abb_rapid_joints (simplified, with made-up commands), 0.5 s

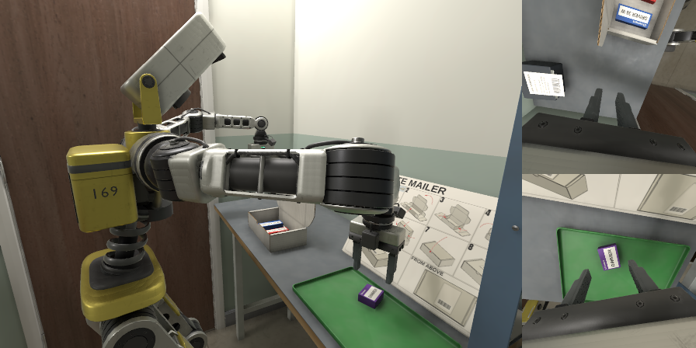R joints 100 65 -115 94 -87 73 -163, 446 -371 84, 0 0 -100, 19 -98 0, 67. L joints 109 36 -113 68 108 -86 -75, 554 269 212, 1 0 -100, -98 21 -1, 25. Torso joints 405. Base. Camera -81 -677 455, 54 81 -23, 83 -56 -1
T_ROB_R: MoveAbsJ [99.9,64.7,-115.4,94.4,-87.1,73.3,-162.7], v10, fine, tool0;
T_ROB_R: g_MoveTo 67.2;
T_ROB_L: MoveAbsJ [109.4,36.5,-113.0,67.6,108.4,-85.6,-74.8], v10, fine, tool0;
T_ROB_L: g_MoveTo 25.2;
Set_torso [404.5];
Set_base [0.0,0.0,0.0];

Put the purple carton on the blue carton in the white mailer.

T_ROB_R: MoveAbsJ [94.8,63.2,-116.1,92.2,-88.7,68.2,-162.7], v60, fine, tool0;
Set_base [0.0,-0.1,0.0];
